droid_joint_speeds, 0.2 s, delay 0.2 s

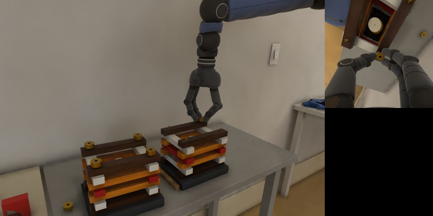R joints 115 51 -115 118 -78 10 150, 668 -305 179, 1 0 -100, 100 10 1, 13, tips 0 -18 175, 15 17 177, -15 17 178. Torso joints 631. Base. Camera 261 379 456, 63 -72 -31, -75 -66 2

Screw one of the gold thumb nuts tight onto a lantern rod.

[0.00, -0.01, 0.00, -0.01, -0.02, 0.01, 0.05, 0.85, 0.000, -0.016, 0.000, 0.000, 0.021, 0.001, 0.000, 0.021, 0.002, 0.000, 0.000, 0.000, 0.00]
